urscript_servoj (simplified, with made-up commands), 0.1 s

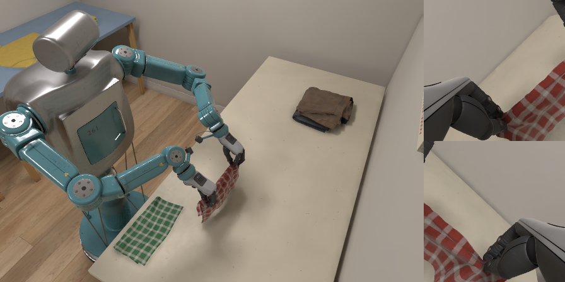R joints 77 10 -79 79 29 -77 71, 610 -6 934, 11 0 -99, 99 -1 11, 0, tips 12 39 125, 22 49 125, 5 51 125. L joints 69 40 -68 96 34 -68 56, 611 197 934, 11 -1 -99, -99 1 -11, 0, tips 16 -36 125, 22 -50 126, 7 -49 125. Torso joints 311. Base. Camera 927 -536 1852, -35 61 -71, 87 50 0
right: servoj([1.3496, 0.1739, -1.3857, 1.3761, 0.5108, -1.3385, 1.2421])
right: rq_move(255)
right: set_thumb([0.012, 0.039, 0.125])
right: set_index([0.022, 0.049, 0.125])
right: set_middle([0.005, 0.051, 0.125])
left: servoj([1.2015, 0.6920, -1.1832, 1.6684, 0.5996, -1.1863, 0.9753])
left: rq_move(255)
left: set_thumb([0.016, -0.036, 0.125])
left: set_index([0.022, -0.050, 0.126])
left: set_middle([0.007, -0.049, 0.125])
set_torso([0.311])
set_base([0.000, 0.000, 0.0000])

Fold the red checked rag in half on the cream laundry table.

right: servoj([1.3606, 0.1346, -1.4110, 1.3931, 0.4957, -1.3745, 1.2932])
right: rq_move(254)
right: set_thumb([0.019, 0.072, 0.108])
right: set_index([0.018, 0.029, 0.114])
right: set_middle([0.005, 0.040, 0.119])
left: servoj([1.1954, 0.7707, -1.1904, 1.7373, 0.6086, -1.1695, 0.9872])
left: set_thumb([0.019, -0.070, 0.109])
left: set_index([0.018, -0.027, 0.114])
left: set_middle([0.005, -0.039, 0.119])
set_base([0.000, 0.000, 0.0001])
